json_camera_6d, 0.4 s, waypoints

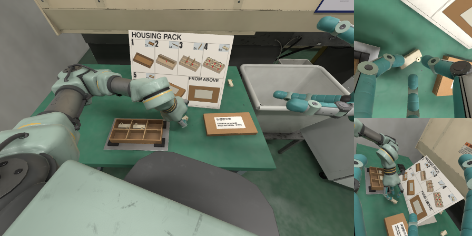R 218 -73 246, -86 -36 36, 51 -67 55, 142, tips 0 -82 147, 71 41 147, -71 41 147. L 18 -8 569, 30 23 93, 55 -83 3, 31, tips 0 24 146, 21 -12 147, -20 -11 147. Base. Head 19 53. Camera 502, 0 -59 -81
{"right": {"position": [0.218, -0.073, 0.246], "rotation": [-0.040, -0.651, -0.758, 0.508, -0.667, 0.545], "gripper": 0.142, "thumb": [0.000, -0.082, 0.147], "index": [0.071, 0.041, 0.147], "middle": [-0.071, 0.041, 0.147]}, "left": {"position": [0.018, -0.008, 0.569], "rotation": [-0.778, -0.505, 0.374, 0.554, -0.832, 0.028], "gripper": 0.031, "thumb": [0.000, 0.024, 0.146], "index": [0.021, -0.012, 0.147], "middle": [-0.020, -0.011, 0.147]}, "base": [0.000, 0.000, 0.000], "head": [0.335, 0.933]}

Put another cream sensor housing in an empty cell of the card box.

{"right": {"position": [0.218, -0.073, 0.246], "rotation": [-0.040, -0.650, -0.759, 0.508, -0.667, 0.544], "gripper": 0.142, "thumb": [0.000, -0.082, 0.147], "index": [0.071, 0.041, 0.147], "middle": [-0.071, 0.041, 0.147]}, "left": {"position": [0.016, 0.007, 0.591], "rotation": [-0.775, -0.510, 0.374, 0.560, -0.828, 0.029], "gripper": 0.031, "thumb": [0.000, 0.022, 0.146], "index": [0.019, -0.011, 0.147], "middle": [-0.018, -0.010, 0.147]}, "base": [0.000, 0.000, 0.000], "head": [0.335, 0.933]}
